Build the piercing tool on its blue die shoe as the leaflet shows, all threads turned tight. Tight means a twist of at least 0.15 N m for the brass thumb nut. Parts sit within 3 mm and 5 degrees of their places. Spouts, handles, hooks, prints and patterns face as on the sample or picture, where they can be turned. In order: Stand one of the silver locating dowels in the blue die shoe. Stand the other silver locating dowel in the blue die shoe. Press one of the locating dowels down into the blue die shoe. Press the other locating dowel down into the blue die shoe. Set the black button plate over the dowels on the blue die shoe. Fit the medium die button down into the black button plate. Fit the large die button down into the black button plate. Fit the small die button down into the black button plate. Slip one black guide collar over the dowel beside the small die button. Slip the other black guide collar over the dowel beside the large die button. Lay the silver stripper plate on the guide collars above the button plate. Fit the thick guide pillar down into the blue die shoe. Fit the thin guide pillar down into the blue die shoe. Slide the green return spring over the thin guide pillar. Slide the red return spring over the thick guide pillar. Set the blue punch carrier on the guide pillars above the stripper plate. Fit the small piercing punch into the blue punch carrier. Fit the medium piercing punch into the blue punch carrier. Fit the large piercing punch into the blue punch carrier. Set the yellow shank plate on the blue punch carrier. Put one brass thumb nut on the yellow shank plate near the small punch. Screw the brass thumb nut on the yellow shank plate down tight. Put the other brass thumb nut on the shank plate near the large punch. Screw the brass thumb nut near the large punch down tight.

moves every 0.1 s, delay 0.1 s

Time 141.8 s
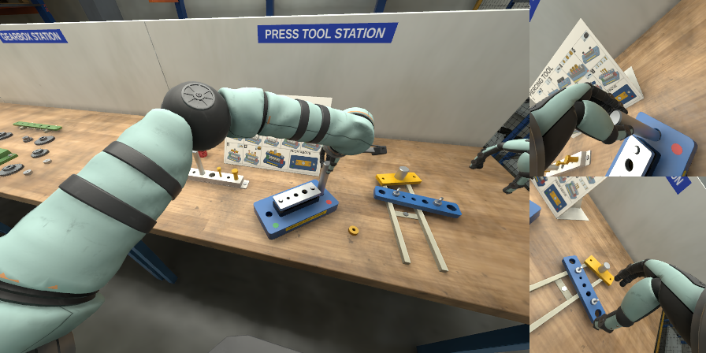C543 R624576324501600501499499600064t513501604i520577605m505578605e631545228 L544594356501600502505502400016t514477604i520449606m505448605e474531309

L499502499
hold
Lt501478492
R499498500
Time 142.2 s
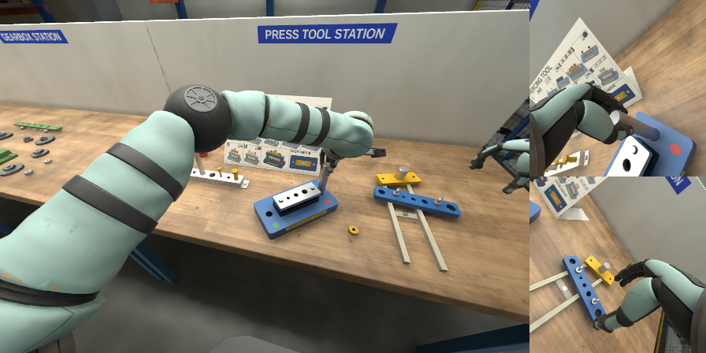C543 R624576324501600501499499600064t513501604i520577605m505578605e631545229 L544595356501600502505502400016t513477604i520449606m505448605e475531310

L498501499t501483495i498510497m500507497
Lt501494499i500503499m500502499
L498500499t501500500i500499500m500499500
Lt500501500i500499500m500499500
L499499499t500502500i500498500m500498500
Lt500502500i500498500m500498500
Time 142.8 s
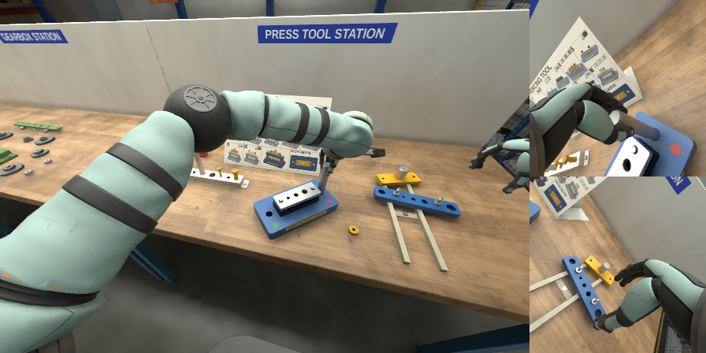C543 R624576324501600501499499600064t513501604i520577605m505578605e631545229 L544595356501600502505502400019t513479605i520447606m505447605e475531310

L499500499t500505500i500493500m500494500
L499507500t500510500i500488500m500489500
L500515501499500500500t500509500i500488499m500489500
L500520501t500505500
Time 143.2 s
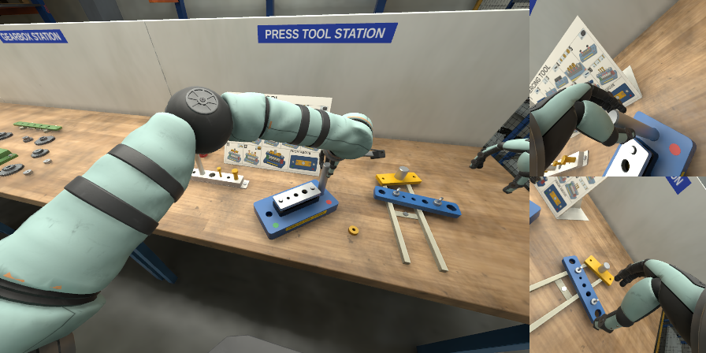C543 R624576324501600501499499600064t513501604i520577605m505578605e631545228 L544598356501600501505501400034t513486605i520438606m505439605e476534310

L500521500
L499517500500500500500i500499500
L498511499
L498508499
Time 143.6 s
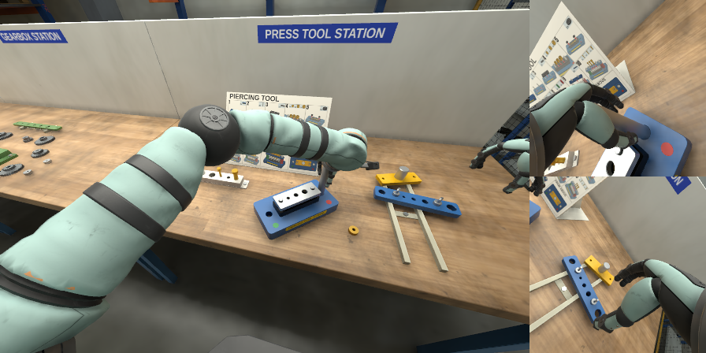C543 R624576324501600501499499600064t513501604i520577605m505578605e631545228 L544606357500600500505500400043t513489605i520433605m505434605e477538310

L499507499500500500500
L499508498t499499500
L499510499
L499511500
